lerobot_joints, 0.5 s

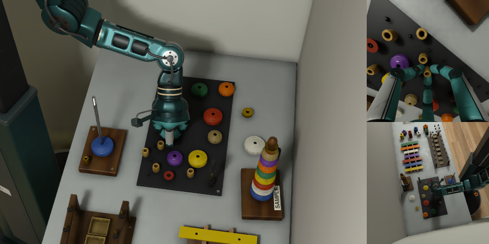R joints 73 9 67 -41 -72 -89, 118 -351 24, 0 0 -100, 88 47 0, 13, tips 0 -16 152, 12 7 153, -12 7 152. Torso joints 830. Base. Camera -667 -820 1332, 52 28 -81, 49 -87 1
{"j1.pos": 72.5, "j2.pos": 9.1, "j3.pos": 66.7, "j4.pos": -41.4, "j5.pos": -72.3, "j6.pos": -88.8, "grip.pos": 9, "thumb_x.pos": 0.0, "thumb_y.pos": -15.8, "thumb_z.pos": 152.1, "index_x.pos": 12.1, "index_y.pos": 7.0, "index_z.pos": 152.5, "middle_x.pos": -12.4, "middle_y.pos": 7.1, "middle_z.pos": 152.2, "t1.pos": 830.4, "forward.pos": 0.0, "left.pos": 0.0, "turn_left.pos": 0.0}

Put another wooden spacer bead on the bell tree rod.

{"j1.pos": 74.2, "j2.pos": 3.9, "j3.pos": 89.6, "j4.pos": -39.1, "j5.pos": -85.4, "j6.pos": -100.9, "grip.pos": 0, "thumb_x.pos": 0.0, "thumb_y.pos": -9.1, "thumb_z.pos": 149.1, "index_x.pos": 3.1, "index_y.pos": 1.0, "index_z.pos": 147.5, "middle_x.pos": -3.3, "middle_y.pos": 1.7, "middle_z.pos": 147.3, "t1.pos": 830.4, "forward.pos": 0.0, "left.pos": 0.0, "turn_left.pos": 0.0}
